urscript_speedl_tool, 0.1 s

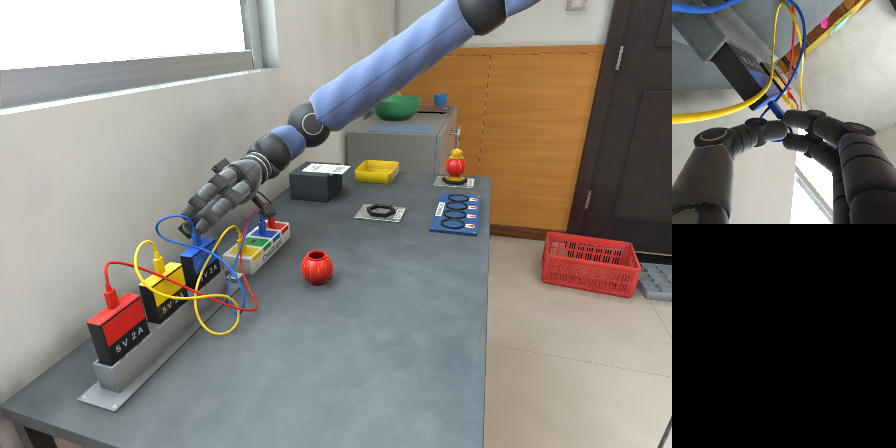R -233 257 592, -38 18 -91, 64 -66 -40, 0, tips 0 -7 159, 15 8 161, -15 9 159. Base. Camera 397, -1 40 91, 100 3 0

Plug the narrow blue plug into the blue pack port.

speedl(in_tool([-0.007, 0.009, 0.002, 0.00, 0.00, 0.00]), a=5)
rq_move(254)
set_thumb([0.000, 0.000, 0.000])
set_index([0.000, 0.000, 0.000])
set_middle([0.000, 0.000, 0.000])
set_base([0.000, 0.000, 0.00])
